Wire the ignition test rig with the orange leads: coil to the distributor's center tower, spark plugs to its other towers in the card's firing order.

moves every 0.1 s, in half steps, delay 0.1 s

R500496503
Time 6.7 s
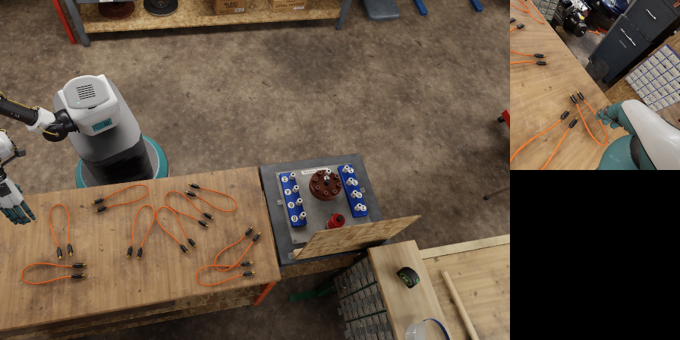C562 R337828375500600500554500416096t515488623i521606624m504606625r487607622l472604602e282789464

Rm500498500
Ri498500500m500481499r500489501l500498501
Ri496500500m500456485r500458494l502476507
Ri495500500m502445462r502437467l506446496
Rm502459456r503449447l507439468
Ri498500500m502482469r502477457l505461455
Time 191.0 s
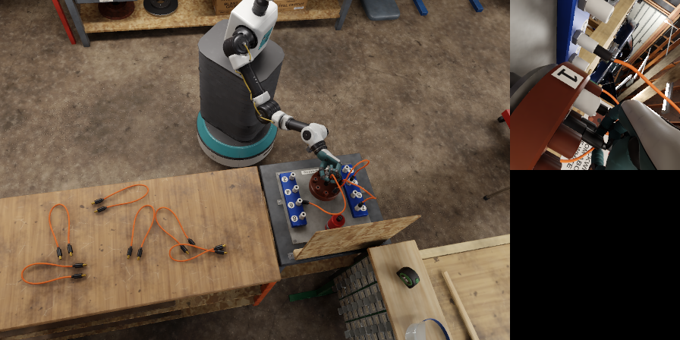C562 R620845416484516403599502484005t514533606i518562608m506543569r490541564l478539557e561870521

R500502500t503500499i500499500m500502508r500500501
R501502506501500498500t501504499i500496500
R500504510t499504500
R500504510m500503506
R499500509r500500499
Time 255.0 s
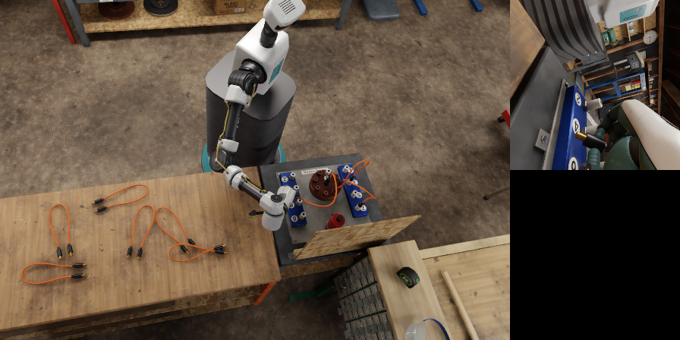C562 R584864405558579520505472596002t518535605i518559608m507545562r490542556l478542551e513841434

R566430444487514471500t502520489i505479485
R567432445485514469500t503522486i506477482
R571434447484516468500t503525484i506475480
R574436450482518467500t504527481i507473477
R576440457482520464500t505528481
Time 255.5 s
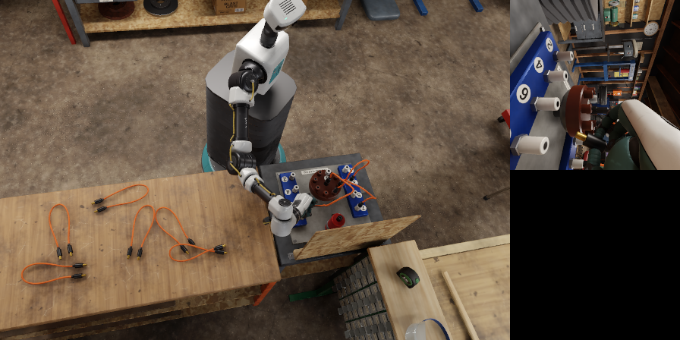C562 R603847389578563503511481598002t518535605i518559607m507545563r490543556l478542551e529835430

R578444465480520463500i507472476
R575454475478520462500t505527482
R571464485478522462500
R567476497479522465500
R555490506481520469500
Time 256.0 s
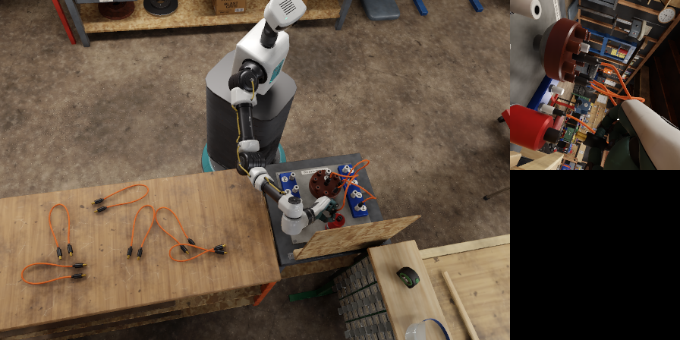C562 R623833379592534480524493597001t518536604i518559607m507545563r490543556l478542551e537835431

R535510510488514479500
R516524509494506491500
R504524505498502496500t504525484i507473478l500500499
R499520504t503521488i506475482m500500499r500501499l500501498
R498510503t503518491i505478485m500501497r500501498
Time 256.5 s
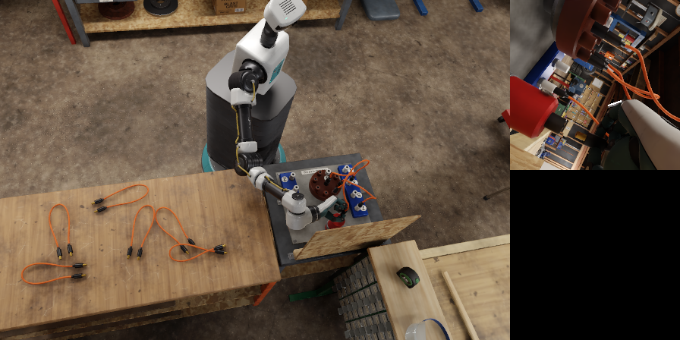C562 R632836379593517468533497594001t518536604i518559607m507545563r490543556l478542551e535842434

Rt502514494i504482488
R499496504t501511495i503485490m500500499
Rm500499501r499500500l500500501
hold
hold
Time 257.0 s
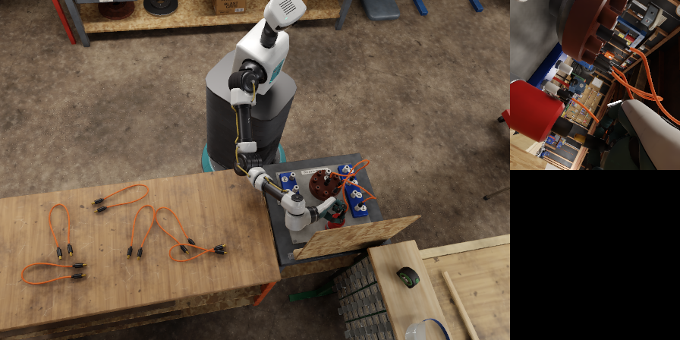C562 R632837379593516468533497594003t517534605i520559607m507546560r490544554l478543549e535843434

Rt503513494m500500502r500500501l501499501
R498498503503500500500
R498500503508500499500
R496504502513500499500
R497506500514500501500
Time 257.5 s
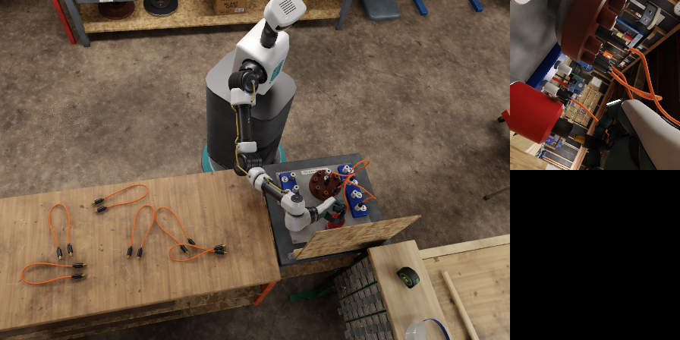C562 R631838379593517468533495594003t517534605i520559607m507545563r490544556l478542551e535843434

R497506500513500499500
R498508503
R499508504
R499510504t504517492i502482489
R499512502t505520489i503480486
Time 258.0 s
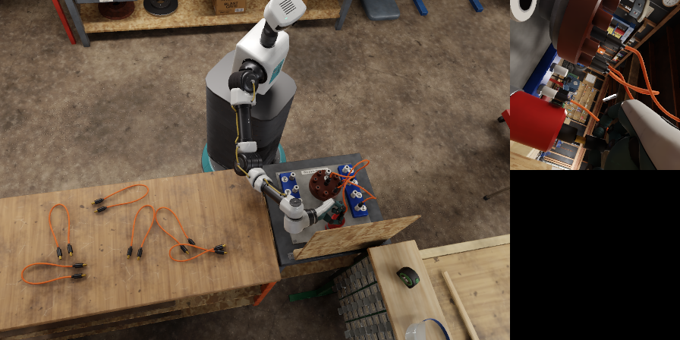C562 R631840379593519470533487593003t516534605i520559607m507545563r490544556l478542551e535843434

Rt506523487i504478483
Rt508525484i506476481
Rt508528481i507474478
Rt508529480i507473477
Rt508528481
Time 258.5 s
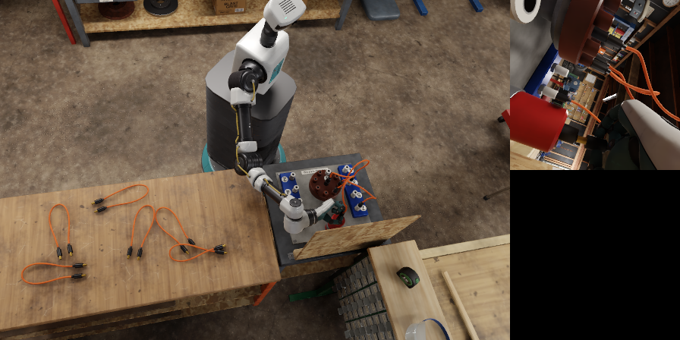C562 R631840379593519470533487593002t515535604i518559607m507545563r490544556l478542551e535843434

hold
R499504504
R499498504
R499492502
R499488502
